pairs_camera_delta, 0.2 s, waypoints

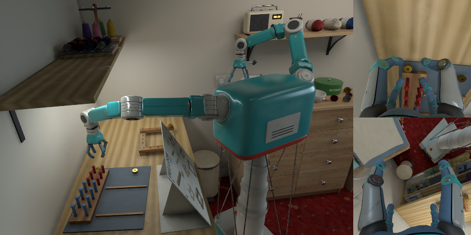R 397 -249 1562, 5 90 44, -90 23 -37, 126, tips 0 -73 123, 72 0 123, 0 72 123, -72 0 123. L -405 185 1265, 5 90 44, 63 -37 68, 52, tips 0 33 123, 33 0 123, 0 -32 123, -32 0 123. Base. Camera 792, -5 -90 -44

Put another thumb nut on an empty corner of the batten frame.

R: position x=+0 y=+0 z=+0 | L: position x=-12 y=+28 z=-1 rotation rx=-0.1 ry=+0.0 rz=+0.2 grip=+1 thumb thumb_x=+0 thumb_y=+1 thumb_z=+0 index index_x=+0 index_y=+0 index_z=+0 middle middle_x=+0 middle_y=-1 middle_z=+0 ring ring_x=-1 ring_y=+0 ring_z=+0 | base forward=+0 left=+0 turn_left=+0.0
